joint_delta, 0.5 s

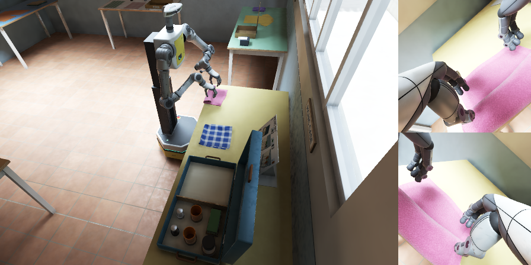R joints -1 22 -49 133 -13 -86 42, 412 -107 73, 3 0 -100, 98 18 3, 42, tips 14 21 135, 25 80 136, 7 80 135, -11 80 132. L joints 29 39 -82 133 -6 -92 84, 412 73 73, 3 -1 -100, -99 15 -3, 42, tips 14 -22 134, 25 -80 136, 6 -79 135, -12 -80 132. Torso joints 832. Base. Camera 819 -1765 1326, -22 67 -71, 96 26 -5

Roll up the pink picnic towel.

R464514483510447554510499t500501500m500500500 L481501473504425502508499t500500500i500500500m500500500 B500500500
